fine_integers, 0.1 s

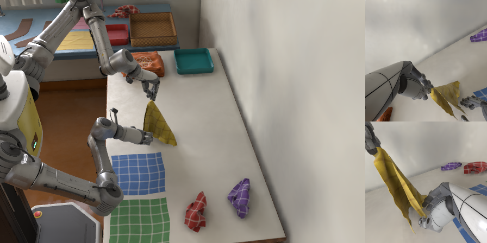R 548 176 62, 42 61 -67, 82 -57 0, 28, tips 15 29 134, 25 73 135, 7 72 135, -11 72 132. L 584 231 239, 0 0 -100, -98 -22 0, 0, tips 19 -53 133, 29 -59 137, 5 -40 129, -11 -51 131. Base. Camera 537 -1078 1288, 11 73 -68, 99 -13 2
54762,17644,6168,-22750,-11947,-10144,2762,1500,2896,13423,2491,7306,13514,664,7249,13546,-1118,7242,13171,58380,23062,23890,-24493,19670,52,0,1908,-5318,13283,2875,-5851,13700,535,-4001,12898,-1124,-5135,13094,0,0,0

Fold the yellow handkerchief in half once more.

54759,17642,6166,-22752,-11948,-10144,1849,1603,3415,13423,2490,6929,13513,664,6730,13548,-1117,6616,13173,58380,23051,23897,-24491,19662,59,0,2430,-9204,10696,1657,-2595,11999,527,-3838,12794,-1124,-5119,13086,5,-20,-2
